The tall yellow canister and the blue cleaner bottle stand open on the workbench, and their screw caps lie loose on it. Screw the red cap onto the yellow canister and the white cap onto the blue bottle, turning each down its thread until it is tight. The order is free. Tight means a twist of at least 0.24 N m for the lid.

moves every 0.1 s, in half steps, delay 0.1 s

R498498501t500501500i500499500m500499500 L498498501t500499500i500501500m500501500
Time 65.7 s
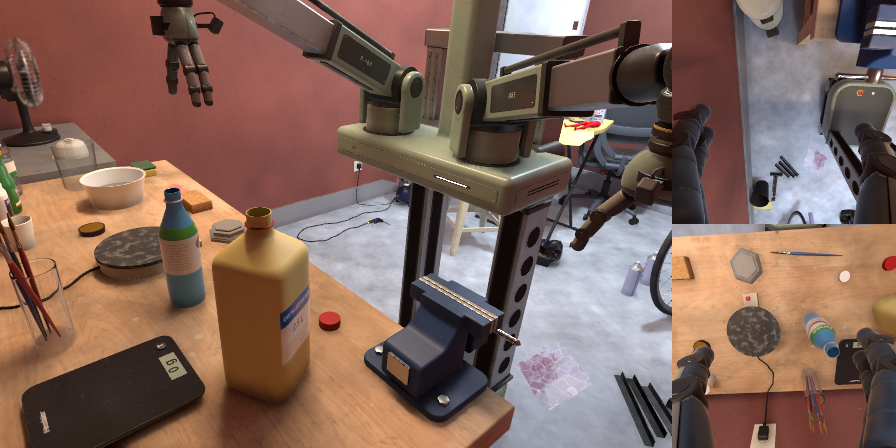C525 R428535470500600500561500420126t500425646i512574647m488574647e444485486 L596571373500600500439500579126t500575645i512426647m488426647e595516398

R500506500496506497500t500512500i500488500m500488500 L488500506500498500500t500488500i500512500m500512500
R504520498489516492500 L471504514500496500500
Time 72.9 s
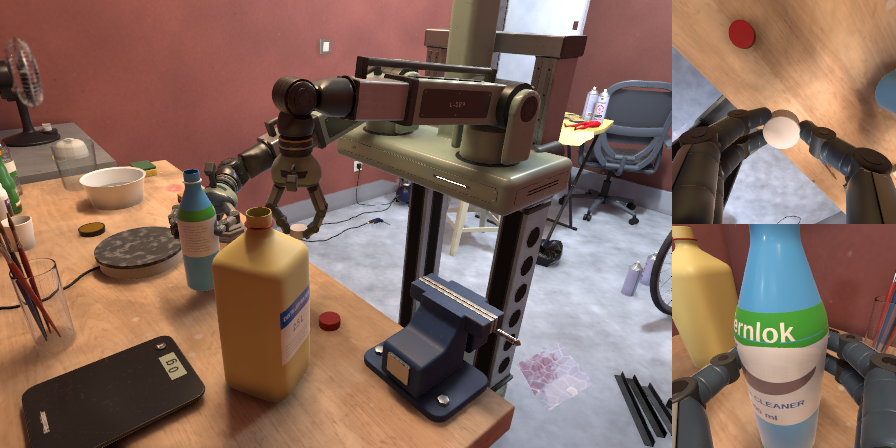C525 R436593441491511401400500509061t500459645i512537646m488538646e459578515 L481590442500600500400500508023t500520644i512481646m488479646e503534454

R542490512 L436384546500492500500
R524492508 L426390544500494500500
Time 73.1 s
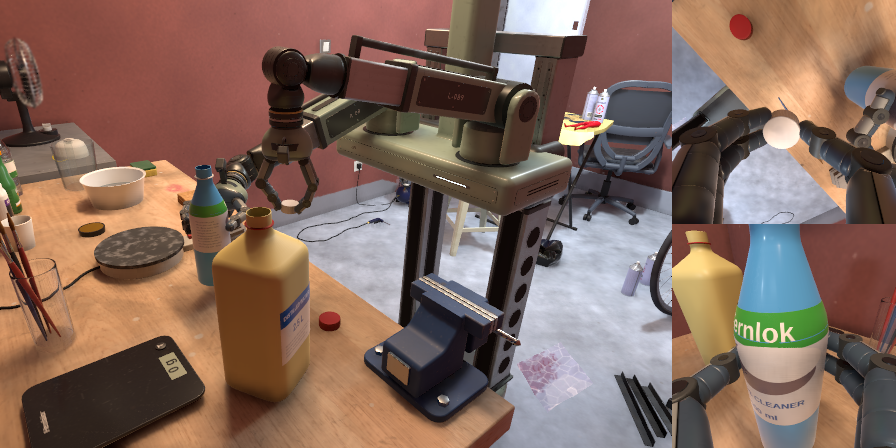C525 R440592443491511401400500509061t500459645i512537646m488538646e463577517 L476579446500600500400500505023t500520644i512481646m488479646e499525457

L420394541502494499500
L414402534502492499500
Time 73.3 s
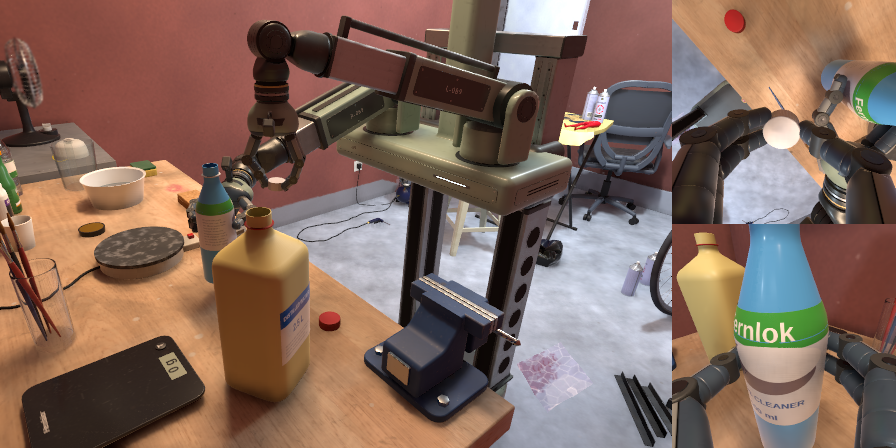C525 R443591443492511401400500509061t500459645i512537646m488538646e466576518 L469569450500600499400500503023t500520644i512481646m488479646e493517460

R500498500 L412412526500490500500
L414430512500488500500
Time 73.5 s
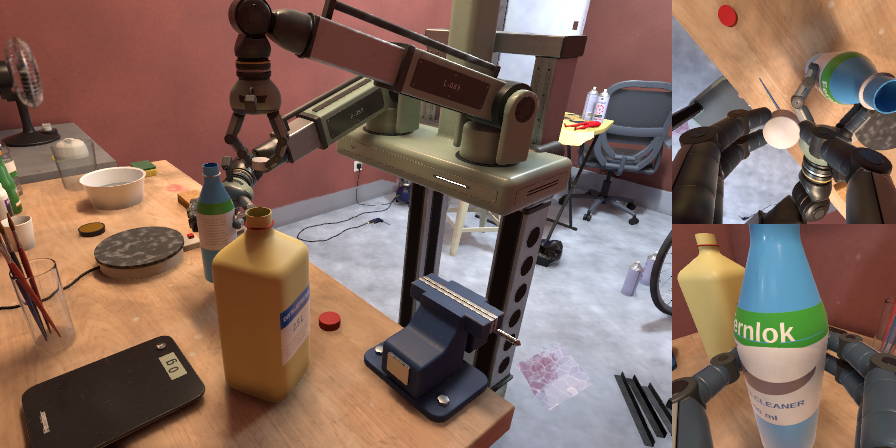C525 R443591443492511401400500508061t500459645i512537646m488538646e466576518 L461561453500600500400500500023t500520644i512481646m488479646e485509462

L419448499501486502500
L427470485501486502500
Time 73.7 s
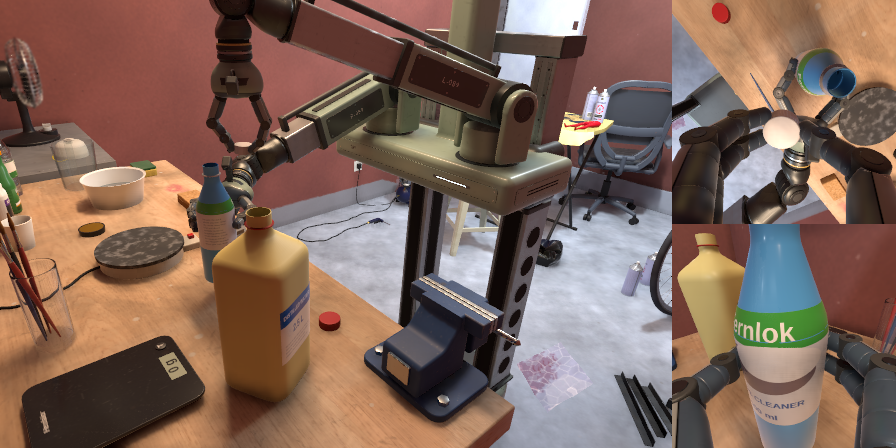C525 R443591443492511401400500508061t500459645i512537646m488538646e466576518 L454555453501600500400501496023t500520644i512481646m488479646e477503463

L436488476501486502500
L452502475500488500500
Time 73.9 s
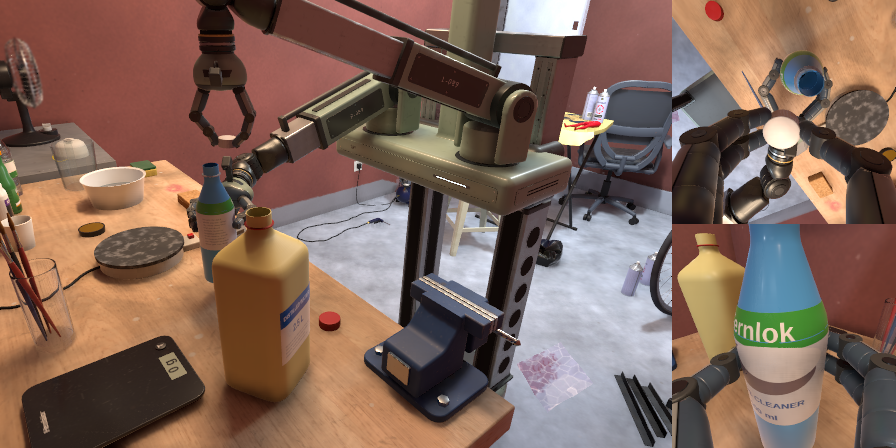C525 R443591443492511401400500508061t500459645i512537646m488538646e466576518 L447552452500600500400500492023t500520644i512481646m488479646e471500461

L468508476500490500500
L484508486
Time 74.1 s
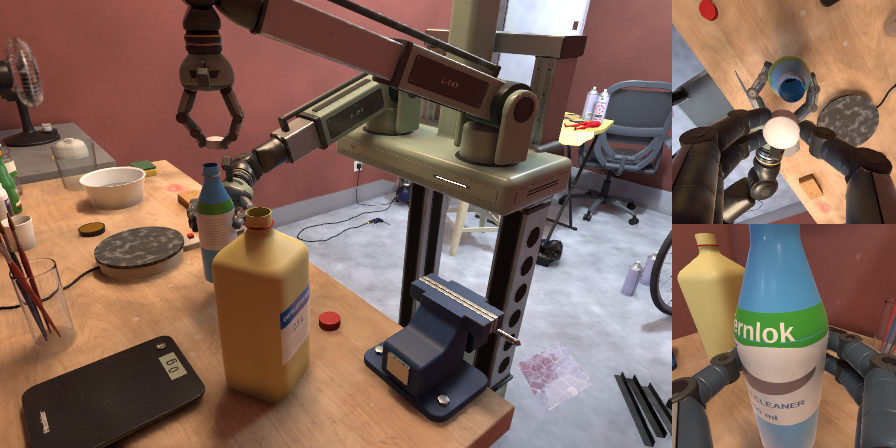C525 R442591443492511401400500508061t500459645i512537646m488538646e466576518 L443553450500600500401500488023t500520644i512481646m488479646e466499459

L494504492
hold
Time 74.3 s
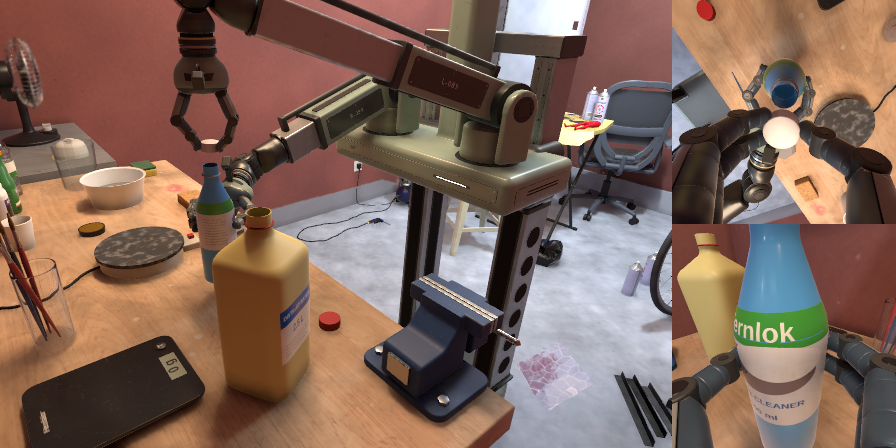C525 R442591443492511401400500508061t500459645i512537646m488538646e466576518 L442554448500600500401500486023t500520644i512481646m488479646e464500457

hold
hold
L502502495484496499500
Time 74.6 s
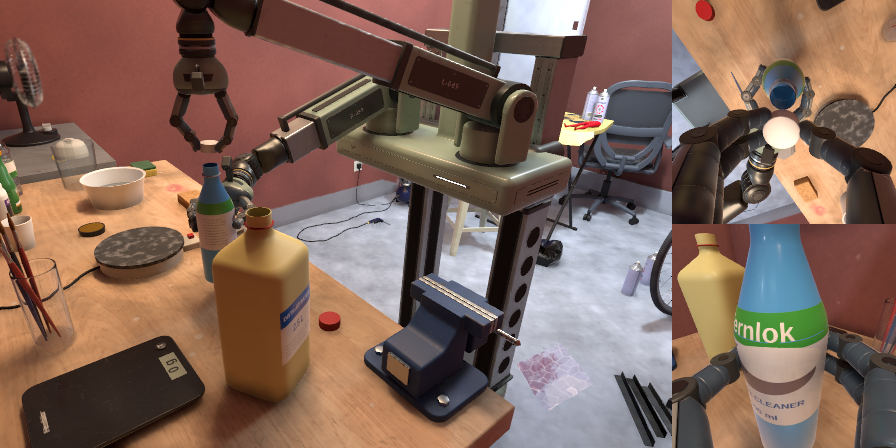C525 R442591443492511401400500508061t500459645i512537646m488538646e466576518 L441554448500600500401500486023t500520644i512481646m488479646e463500457

L503508487469492496500
L502518486459494494500
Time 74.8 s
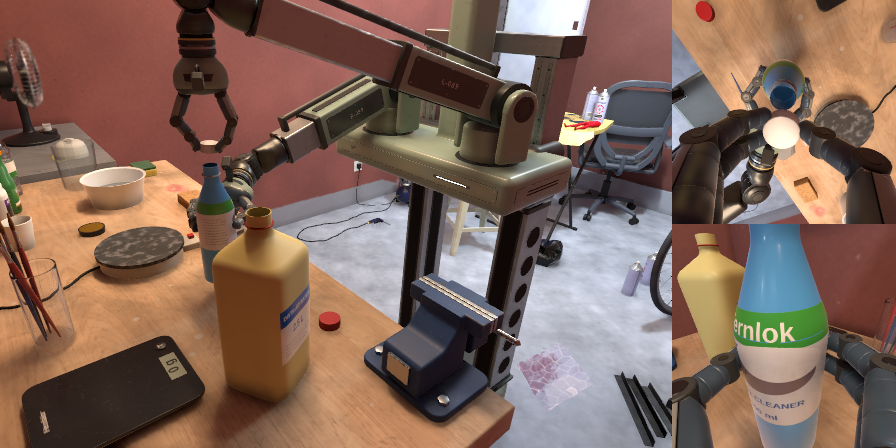C525 R442591443492511401400500508061t500459645i512537646m488538646e466576518 L441554448500600498401500486023t500520644i512481646m488479646e464500458

L502524486459496494500
L503520487470500495500
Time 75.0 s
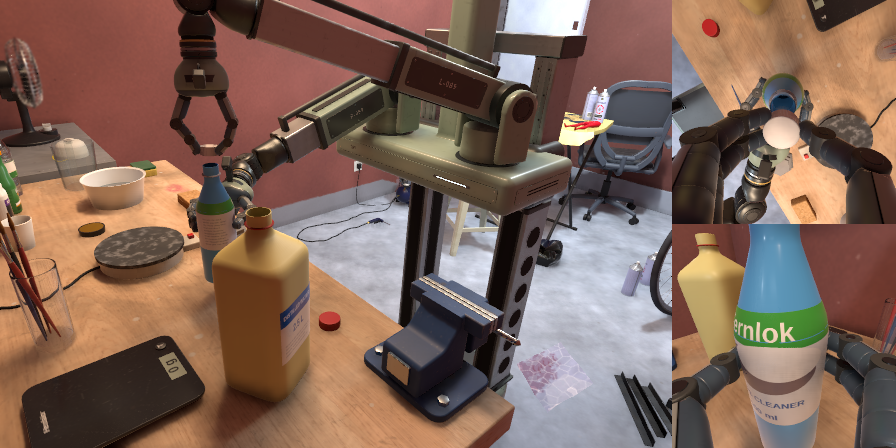C525 R443591443492511401400500508061t500459645i512537646m488538646e466576518 L442555446503599486401500483023t500520644i512481646m488479646e463502463

L504514487
L504506487
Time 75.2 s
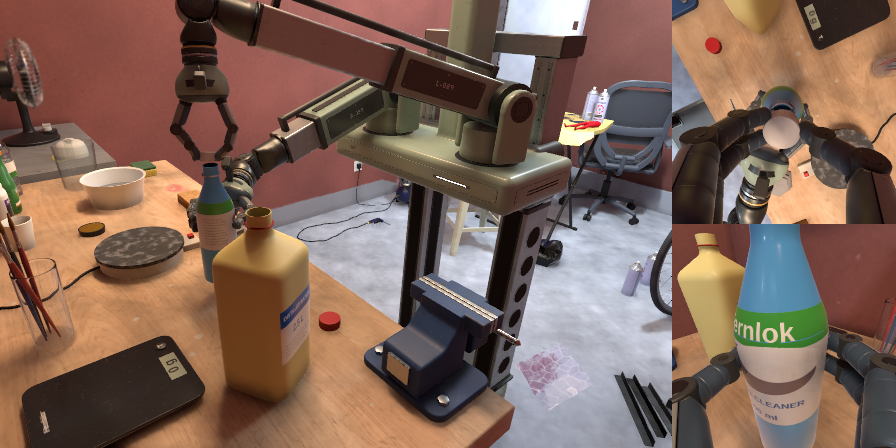C525 R442591443492511401400500508061t500459645i512537646m488538646e466576518 L442558445504597475401500483023t500520644i512481646m488479646e462505467

L504504487501500502500
L502504490513500503500
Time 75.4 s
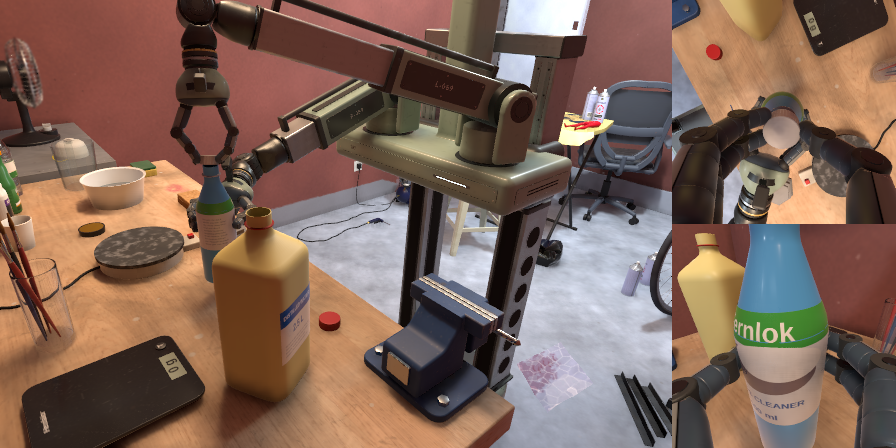C525 R443591443492511401400500508061t500459645i512537646m488538646e466576518 L442558443505596473401500483023t500520644i512481646m488479646e462506467

L501508493527500504500
L502508495537500506500
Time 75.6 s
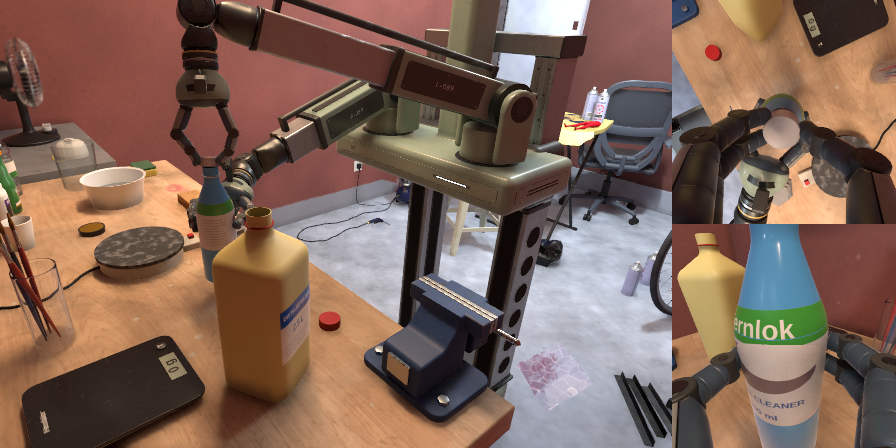C525 R443591443492511401400500508061t500459645i512537646m488538646e466576518 L442559443504597475401500483023t500520644i512481646m488479646e463507465

L502510495537500506500m500519493
L501508497530500505500
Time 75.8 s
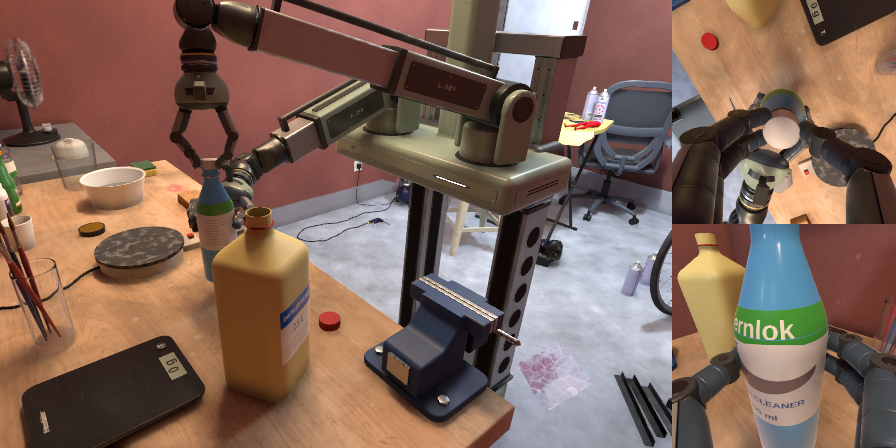C525 R442591443492511401400500508061t500459645i512537646m488538646e466576518 L442560442503599486401500483023t500520644i512481646m488479646e463506460

L500508500518500504500
L500504500510500502500
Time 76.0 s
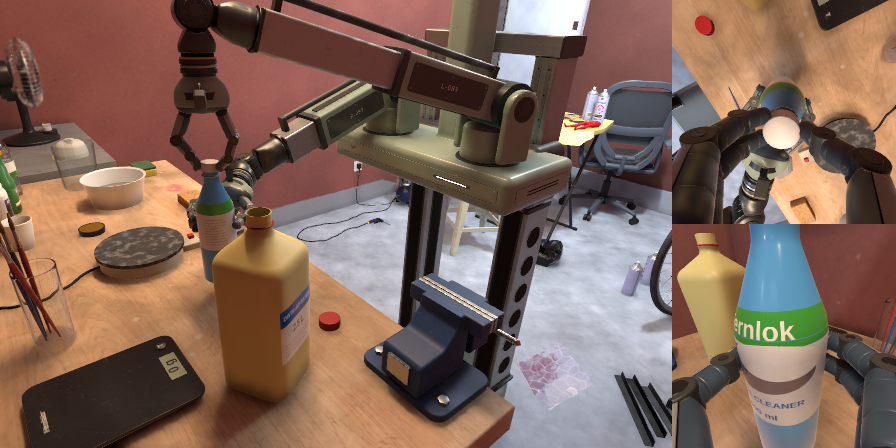C525 R442591443492511401400500508061t500459645i512537646m488538646e466576518 L442561442501600496401500483023t500521644i512481646m488479646e464507454

hold
hold
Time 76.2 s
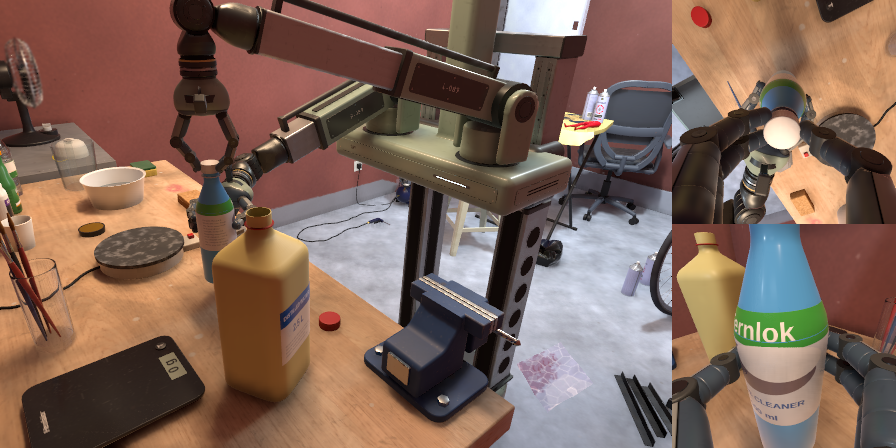C525 R442591443492511401400500508061t500459645i512537646m488538646e466576518 L442561442500600499401500483023t500521645i512481646m488479646e464507453

hold
L501502502498524501500
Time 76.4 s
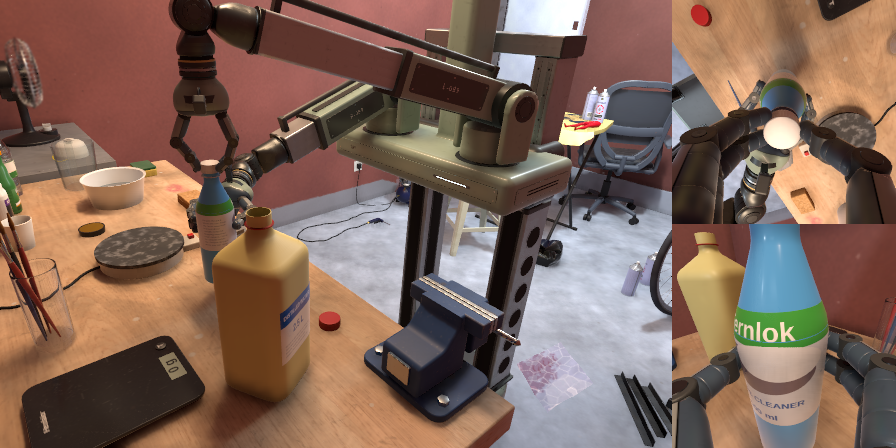C525 R442591443492511401400500508061t500459645i512537646m488538646e466576518 L442561442500600500401500483023t500521645i512481646m488479646e464507452

L501502502498554501500
L499502503500586500500
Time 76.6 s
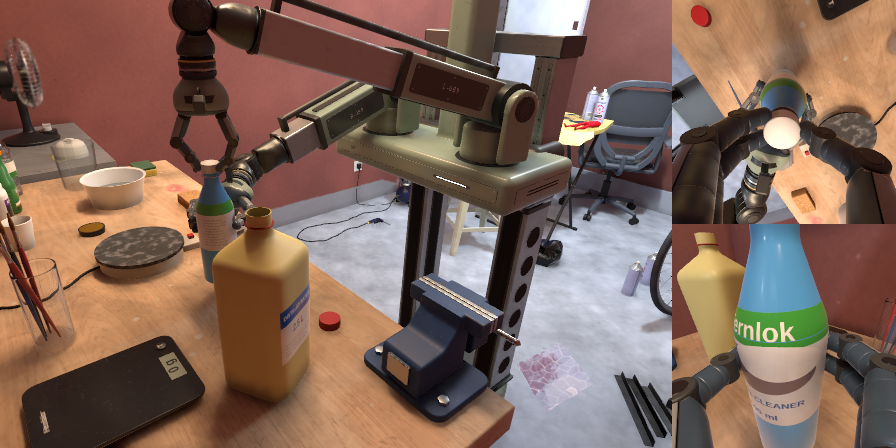C525 R442591443492511401400500508061t500459645i512537646m488538646e466576518 L442561442500600500401500486023t500521645i512481646m488479646e464507452

L499502503500608500500
L497502504500620500500
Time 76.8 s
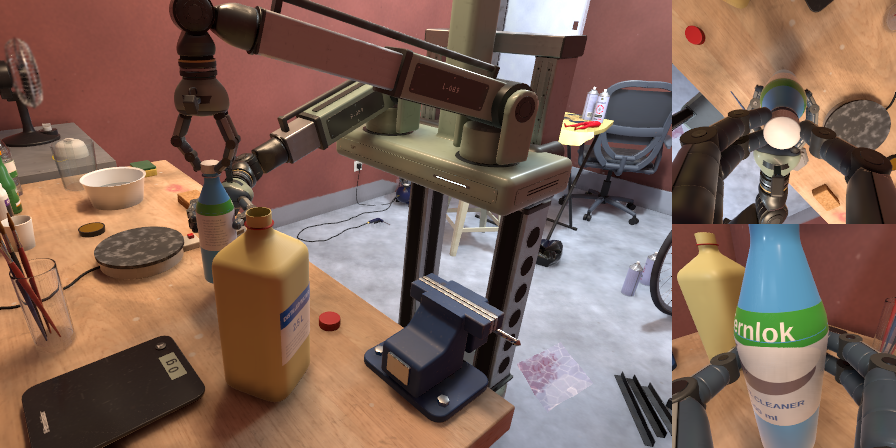C525 R442591443492511401400500508061t500459645i512537646m488538646e466576518 L442561442500600500400500510023t500521645i512481646m488479646e464507452

L500502504501624502500
L500502504501626502500
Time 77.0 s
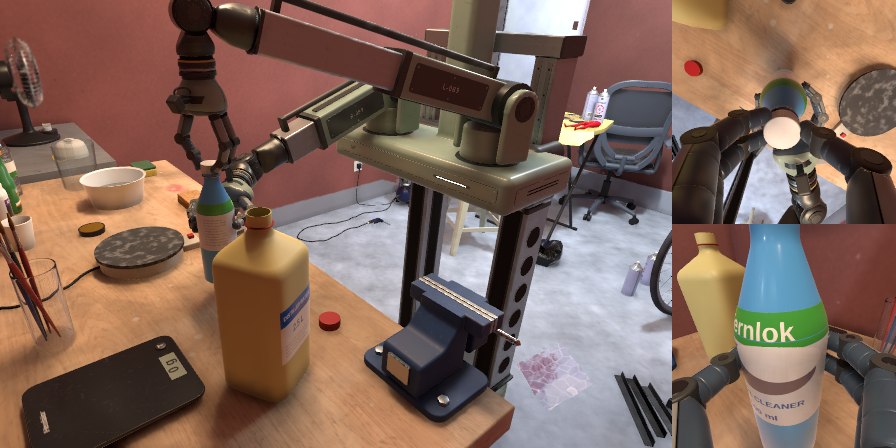C525 R442591443492511401400500509061t500459645i512537646m488538646e466576518 L442561443501600500410501544023t500521645i512481646m488479646e464507453

L500502504500626500500
L500502504500626500500
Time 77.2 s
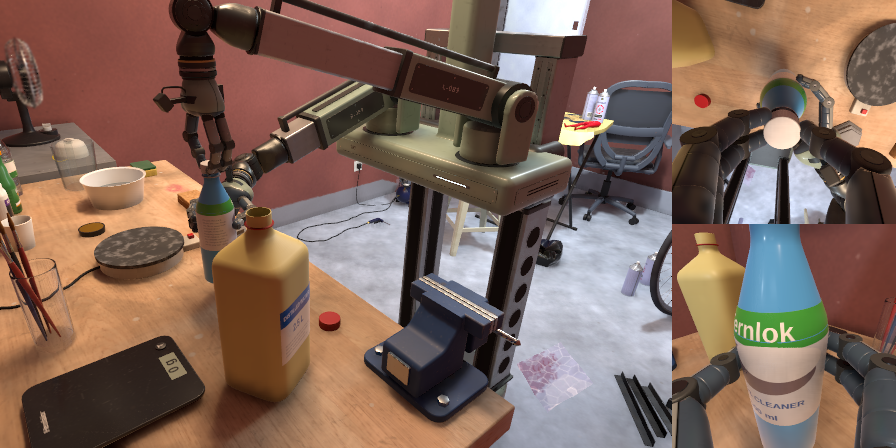C525 R442591443492511401400500509061t500459645i512537646m488538646e466576518 L442562443500600500433500574023t500521645i512481646m488479646e464507453

L500502504500626500500
L503502505500626500500
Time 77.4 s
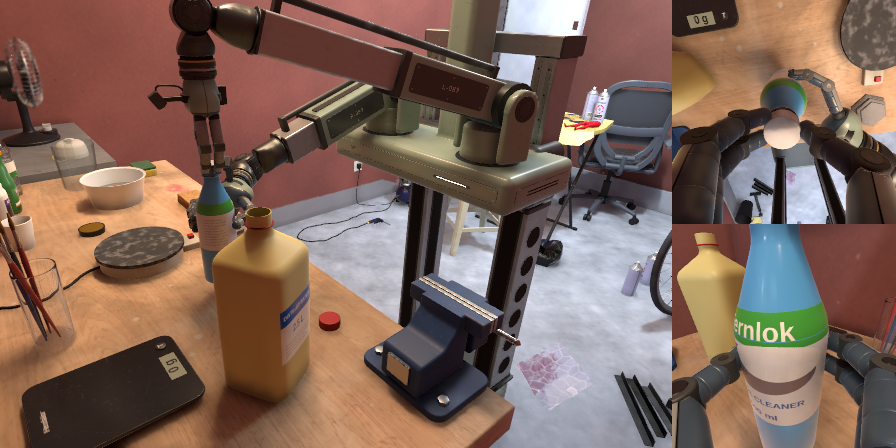C525 R442591443492511401400500509061t500459645i512537646m488538646e466576518 L442562443500600500465500594023t500521645i512481646m488479646e464507453

L504502504500628500500
L504500504500628500500
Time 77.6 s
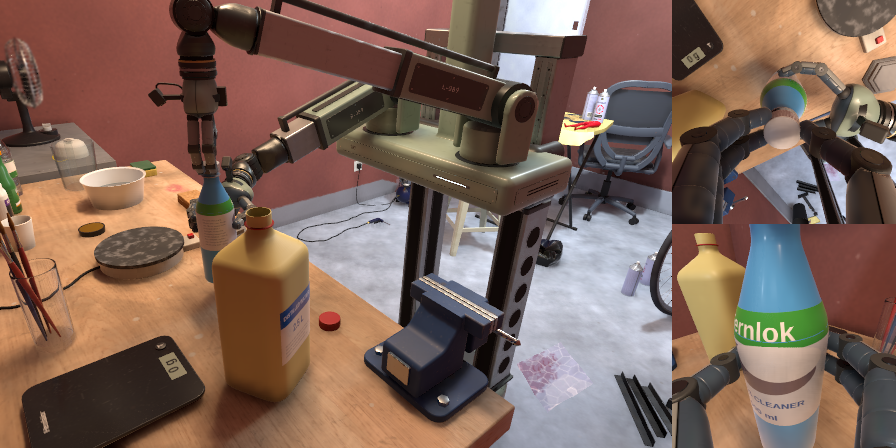C525 R442591443492511401400500509061t500459645i512537646m488538646e466576518 L442562443500600500503500600023t500521645i512481646m488479646e464507453

L504500503500626500500
L504502503500626500500
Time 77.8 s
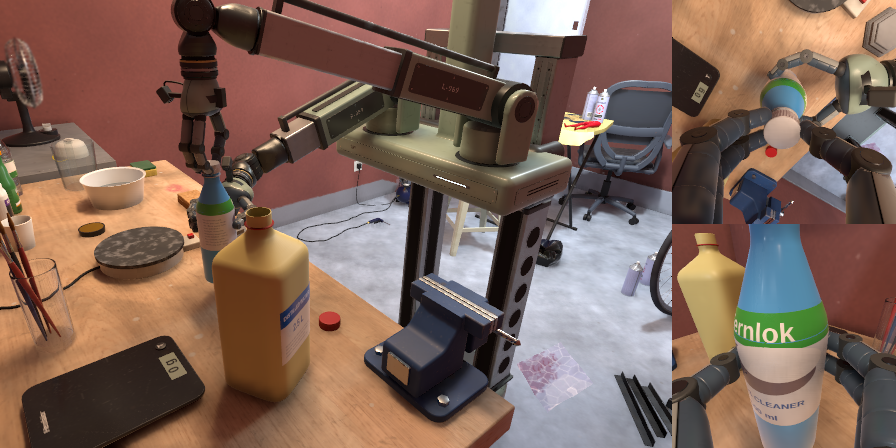C525 R443591443492511401400500509061t500459645i512537646m488538646e466576518 L442562444500600499540501592023t500521645i512481646m488479646e465507454

L503502501502626499500
L504502500502626499500
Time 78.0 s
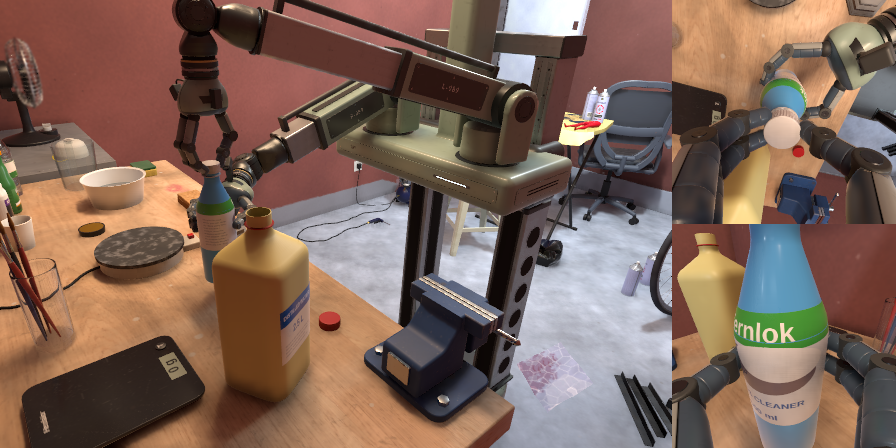C525 R443591443492511401400500509061t500459645i512537646m488538646e466576518 L443562444500600499571501570023t500521645i512481646m488479646e465507454

L504500500499626498500
L504500500499626498500
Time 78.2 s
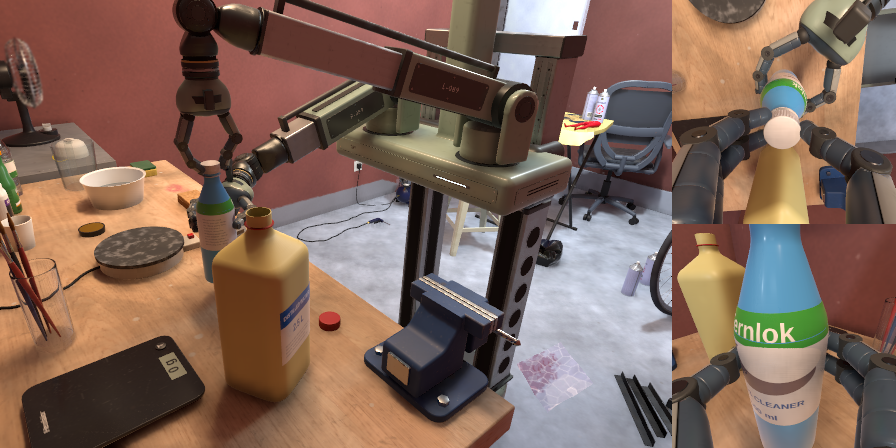C525 R443591443492511401400500509061t500459645i512537646m488538646e466576518 L443562444500600500592500538023t500521645i512481646m488479646e465507453

L504500500499626498500
L504500498500626500500
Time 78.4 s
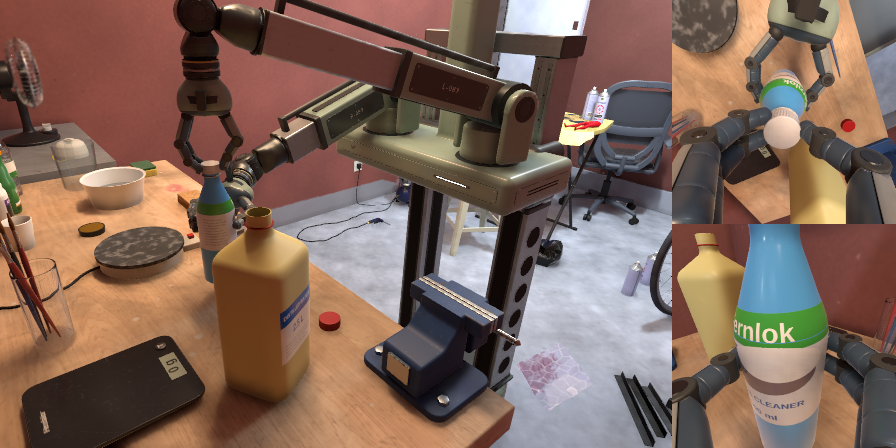C525 R443591443492511401400500508061t500459645i512537646m488538646e466576518 L443562444500600500600500501023t500521645i512481646m488479646e466507454

L503500496500626500500
L503500496499626498500
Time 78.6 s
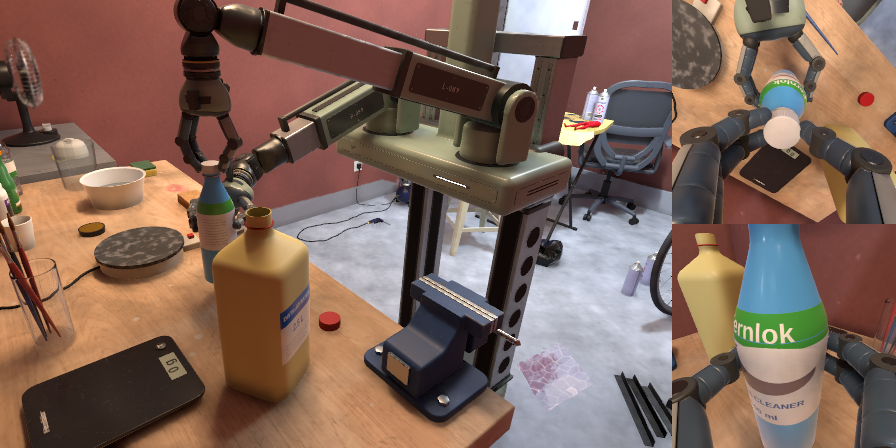C525 R443591443492511401400500508061t500459645i512537646m488538646e466576518 L443562444500600500593500463023t500521645i512481646m488479646e466507453

L501500497499622498500
L501500497499608498500
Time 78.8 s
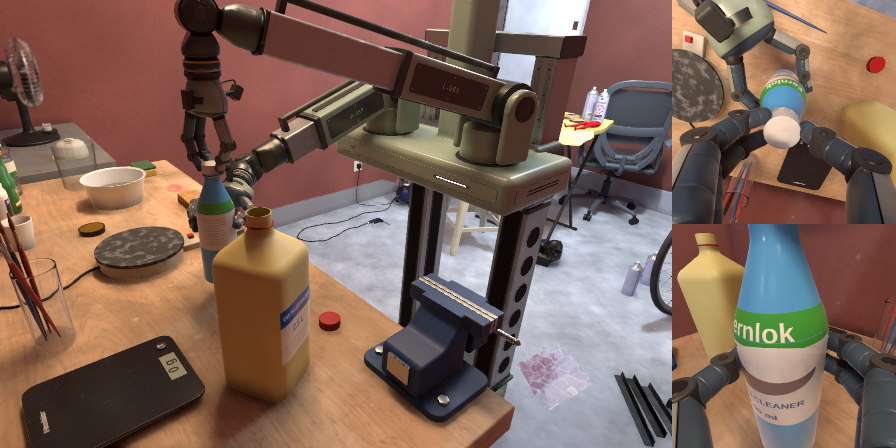C525 R443591443492511401400500509061t500459645i512537646m488538646e466576518 L443562443499600500572500431023t500521645i512481646m488479646e466507453

L501500497500592500500
L501500497500572500500
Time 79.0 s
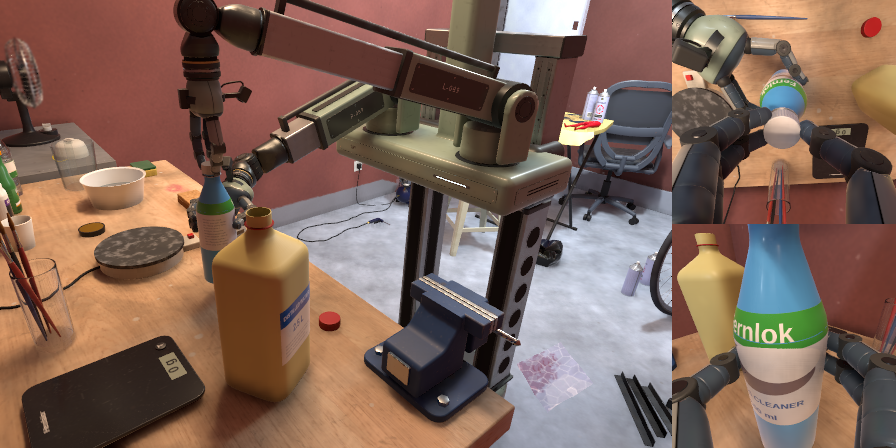C525 R442591443491511401400500509061t500459645i512537646m488538646e466576518 L443562443500600500544500410023t500521645i512481646m488479646e466507453

L501500497500558500500
L500500500499544498500
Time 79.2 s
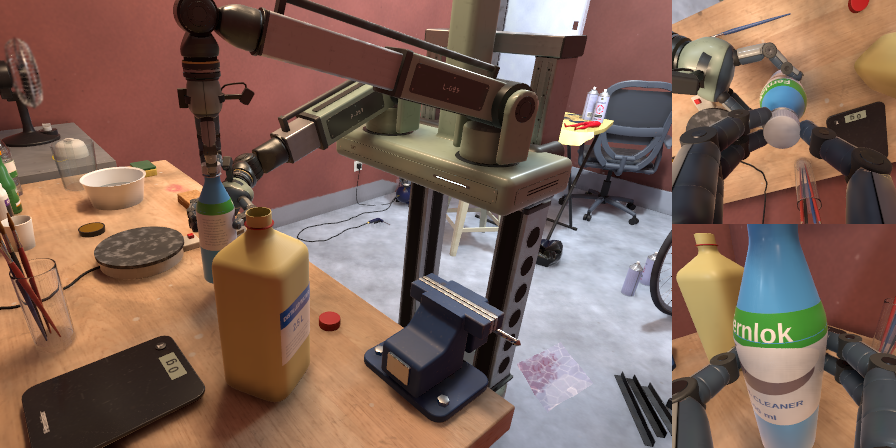C525 R442591443491511401400500509061t500459645i512537646m488537646e467576518 L443562443500600500521500402023t500521645i512481646m488480646e466507453

L500500500497534499500
hold
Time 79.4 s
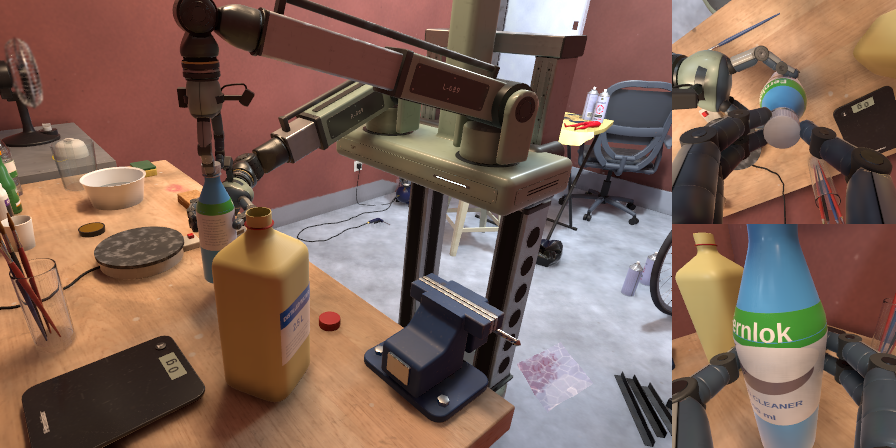C525 R442591443491511401400500510061t500459645i512537646m488537646e467576518 L443562443500600500507500400023t500521645i512481646m488480646e466507452

L502500499500510500500
hold
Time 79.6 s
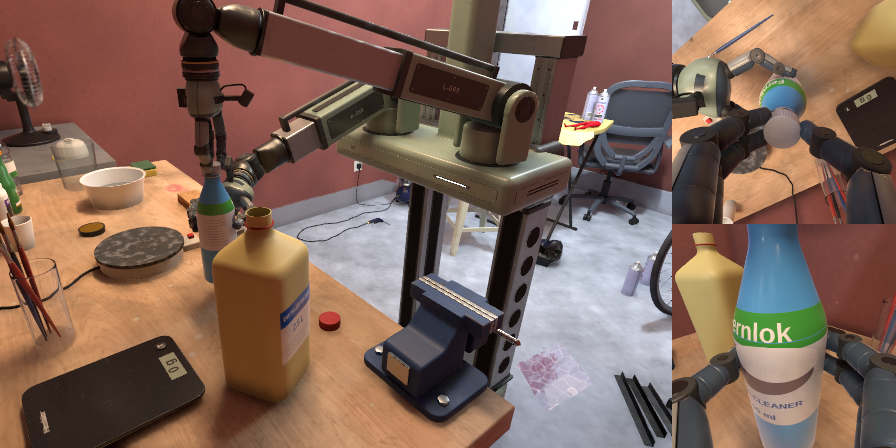C525 R442591443490511401400500510061t500459645i512537646m488537646e467576518 L443562443500600500500500400023t500521645i512481646m488480646e465507453

hold
hold
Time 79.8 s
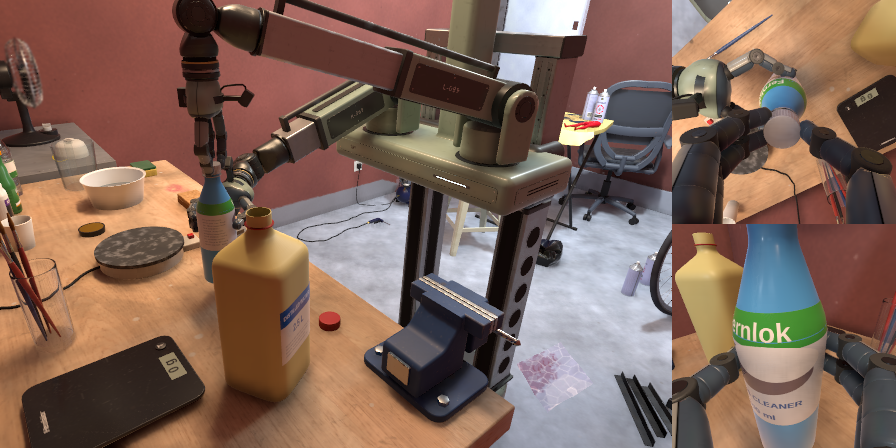C525 R442591443490511401400500510061t500458645i512537646m488537646e467576518 L443562443500600500499500400023t500521645i512481646m488480646e465507452

L500498500t500489496i500508497m500509497
Lt500501500i500501500m500501500
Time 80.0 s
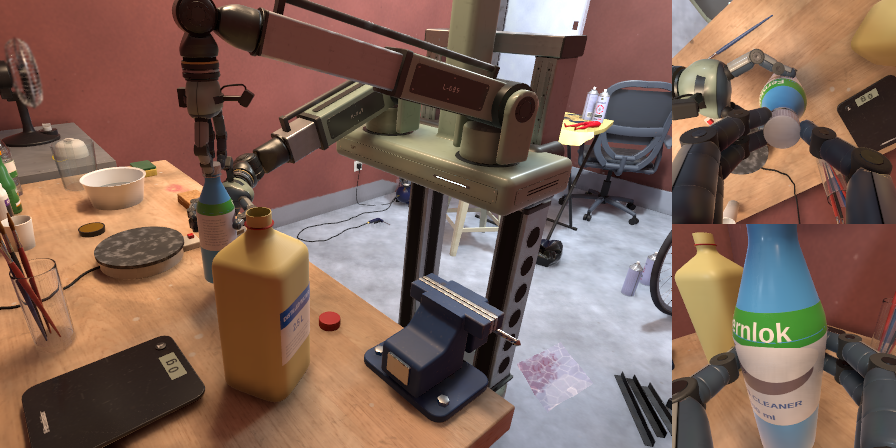C525 R442591443490511401400500510061t500458645i512537646m488537646e467576518 L443562443500600500499500400023t500521645i512481646m488480646e465507452

Lt500502500i500498500m500498500
L501496502t500504500i500496500m500496500
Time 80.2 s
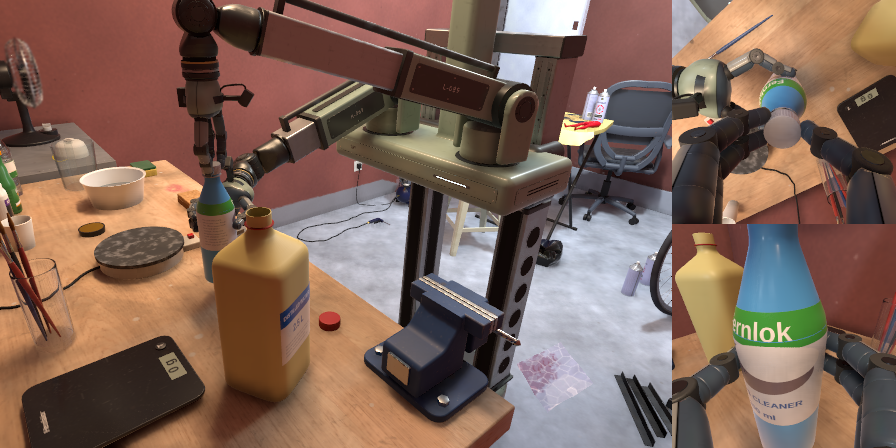C525 R443591443490511401400500510061t500459645i512537646m488537646e467576518 L443562443500600500499500400026t500523645i512480646m488479646e465507452

L501480502t500509500i500488500m500489500
L501464502t500512500i500486500m500487500
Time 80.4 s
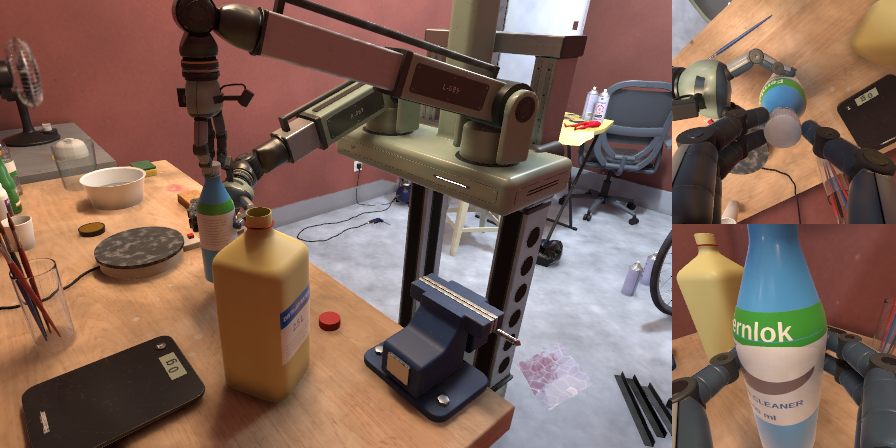C525 R443591443491511401400500509061t500459645i512537646m488537646e467576518 L443562443500600500499500400030t500525645i512478646m488477646e465507452

R500498500500498500500 L500448500t500508500i500490500m500491500
R497500499 L500446500i500496500
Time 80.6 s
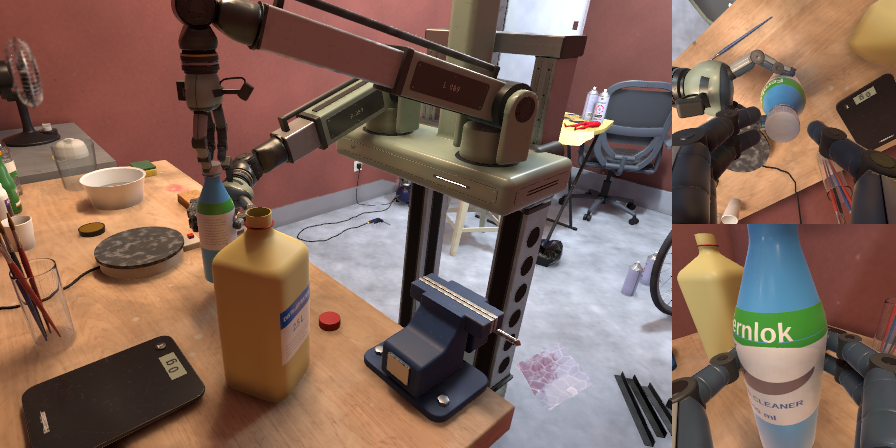C525 R443591443492511401400500509061t500459645i512537646m488537646e466576518 L443558443500600500498500400046t500532645i512469646m488469646e465505452

R486502494 L500450500
R470506490 L501460502
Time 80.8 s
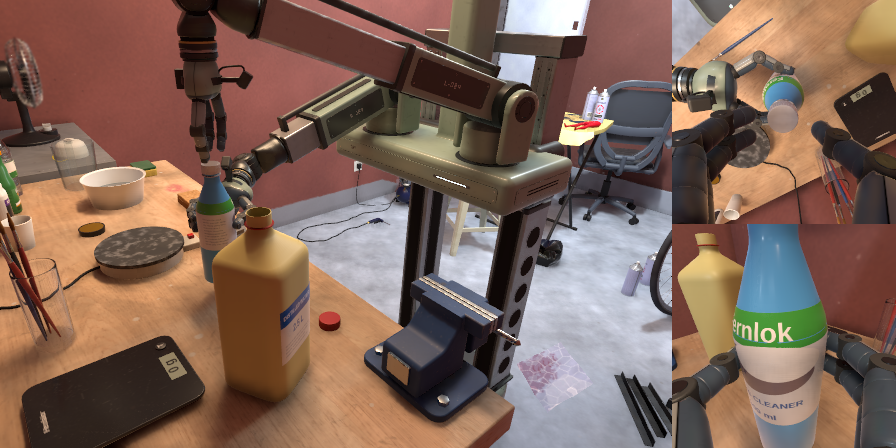C525 R442591443492511401400500508061t500459645i512537646m488537646e466576518 L443553443500600500498500400050t500534645i512467646m488467646e465501452

R452510484 L500474500
R441514481 Lm500501500
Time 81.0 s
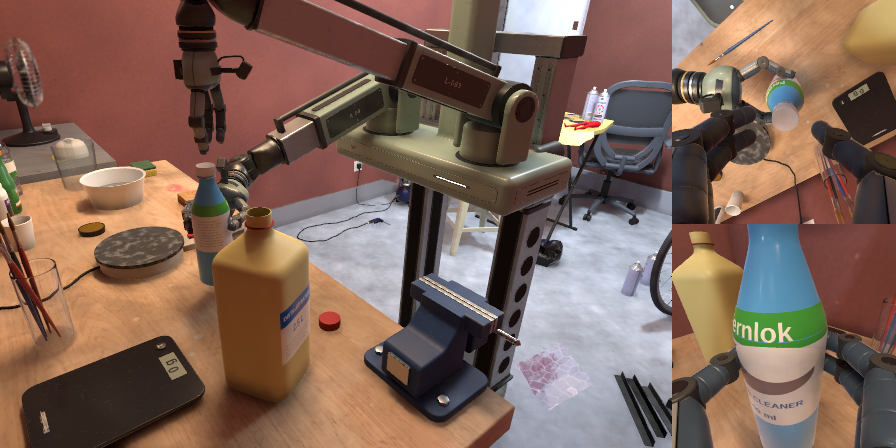C525 R439592442492511401400500508061t500459645i512537646m488537646e464577517 L443550443500600500498500400050t500534645i512467646m488466646e465498452

R440520479
R446524482
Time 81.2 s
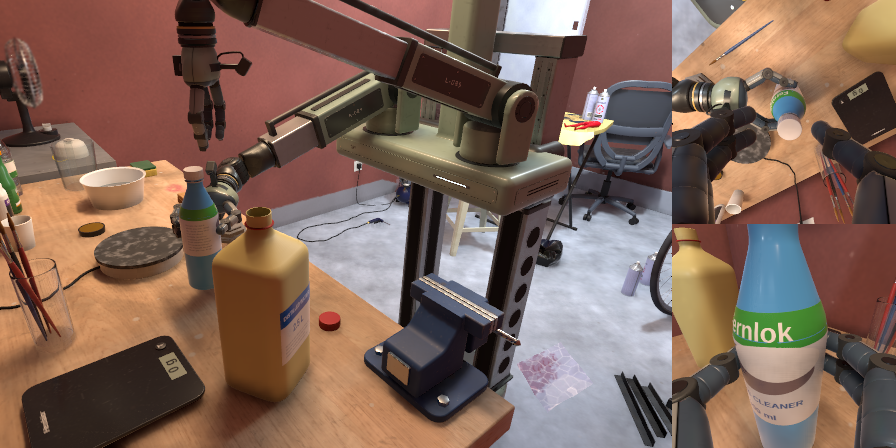C525 R434593440492511401400500508061t500459645i512537646m488537646e459578515 L443549443500600500498500400050t500534645i512467646m488467646e465496452

R460530487
R473530491 L503498501
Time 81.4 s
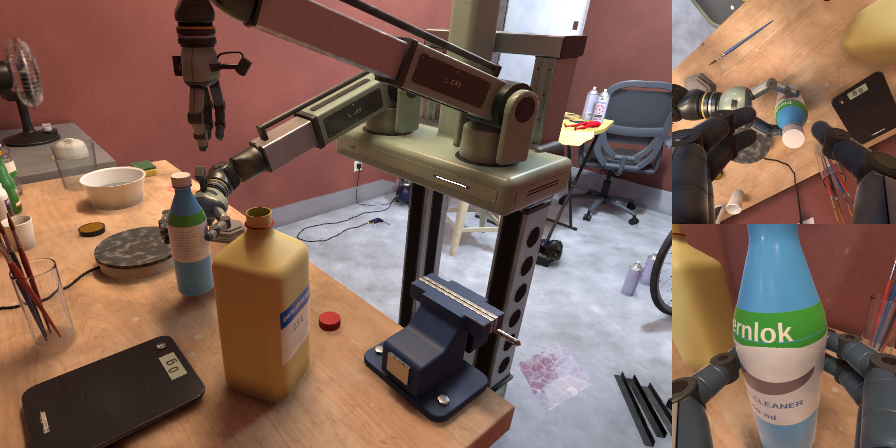C525 R429596439492511401400500508061t500459645i512537646m488537646e454580513 L443549443500600500498500400050t500534645i512467646m488467646e465496452

R487528496
R496522500
